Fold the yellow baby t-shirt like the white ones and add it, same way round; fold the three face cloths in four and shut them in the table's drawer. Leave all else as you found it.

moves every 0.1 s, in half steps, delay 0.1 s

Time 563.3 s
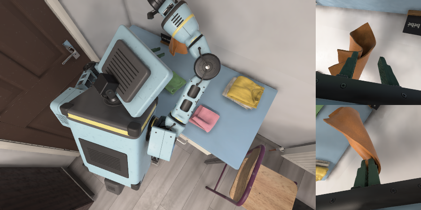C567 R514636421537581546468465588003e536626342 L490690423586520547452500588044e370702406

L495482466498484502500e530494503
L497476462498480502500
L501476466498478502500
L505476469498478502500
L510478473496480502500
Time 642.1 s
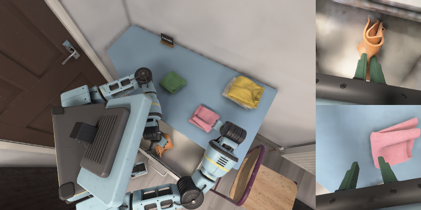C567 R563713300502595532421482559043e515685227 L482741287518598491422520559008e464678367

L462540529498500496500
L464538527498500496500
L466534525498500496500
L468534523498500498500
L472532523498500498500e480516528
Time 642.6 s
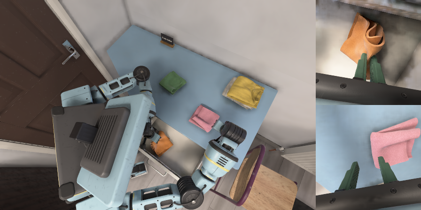C567 R563713300502595532421482559043e515685227 L472752294521597489422524559008e459685375

L472528523498500498500
L474526520498500498500
L476524518498500498500
L485514511
hold
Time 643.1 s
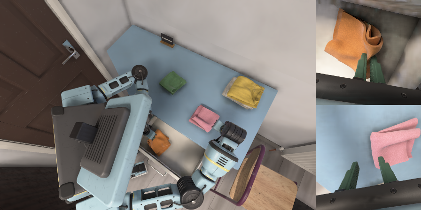C567 R563713300502595532421482559043e515685227 L465759300522597487423526558008e453690382

hold
hold
L496506504
L493512507500500498505
L491510507
L493502507500498500513
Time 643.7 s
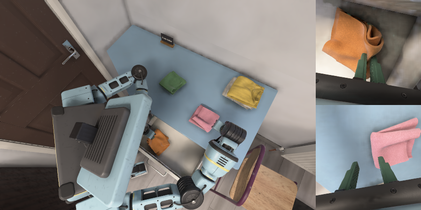C567 R563713300502595532421482559043e515685227 L464760300523597487423526558008e452692383

L494500505
L494500505500500500510
hold
L496498502
hold
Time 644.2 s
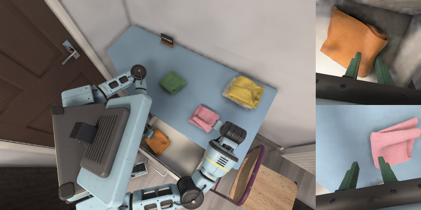C567 R563713300502595532421482559043e515685227 L463760302523596487423526558031e451692384

L500498500
L500490502
L496478502502500502503e506480501
L494464505e508466501
L494450505502500502500
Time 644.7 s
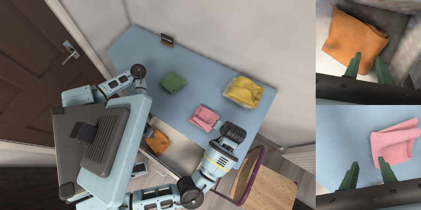C567 R563713300502595532421482559043e515685227 L462758302523597488423525558034e451690385

L497444506502500504500
L497442506502500504503
L498444504502504502500
L501446506502506502500e499454506
L505448508504506504500
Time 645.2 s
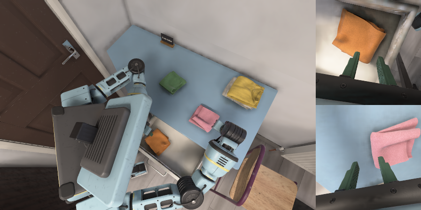C567 R563713300502595532421482559043e515685227 L461743304520597489423523559037e452680386

L507446507504506504503
L509444509504508502500
L511442513504508502500
L513440513502506502500
L513442511502506502500e487456509
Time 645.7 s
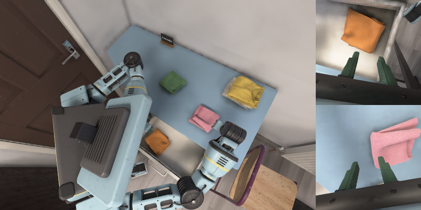C567 R563713300502595532421482559043e515685227 L463728306518598491426519565040e450668388

L509464507502504502500
L502486502
hold
hold
L500502500
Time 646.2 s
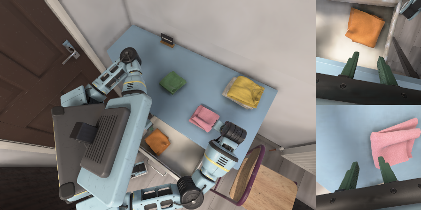C567 R563713300502595532421482559043e515685227 L465720308516598492428517567040e448662389

hold
L502502500
L502502500
L500502500
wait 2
L511492529500500500503
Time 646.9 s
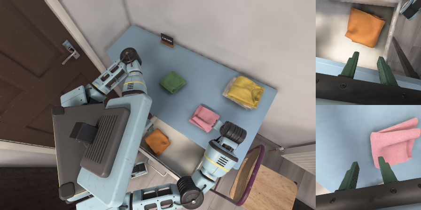C567 R563713300502595532421482559043e515685227 L465721308516598492428517567040e449662389

L519484559
L522480570500502500500
L522482570
L522484568502502500500
L522484568
